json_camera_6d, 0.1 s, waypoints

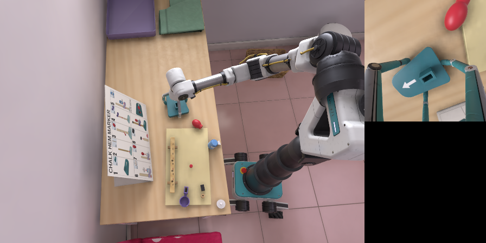R -22 -79 1422, 2 38 92, -76 61 -24, 104, tips 0 -53 198, 42 30 200, -60 36 199. Camera 2063, -2 -37 -93
{"arm": {"position": [-0.022, -0.079, 1.422], "rotation": [0.655, 0.693, -0.302, -0.755, 0.611, -0.237], "gripper": 0.104, "thumb": [0.000, -0.053, 0.198], "index": [0.042, 0.030, 0.200], "middle": [-0.060, 0.036, 0.199]}}

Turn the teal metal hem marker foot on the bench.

{"arm": {"position": [-0.021, -0.082, 1.423], "rotation": [0.636, 0.708, -0.308, -0.771, 0.597, -0.220], "gripper": 0.105, "thumb": [0.000, -0.055, 0.198], "index": [0.042, 0.031, 0.200], "middle": [-0.062, 0.035, 0.199]}}
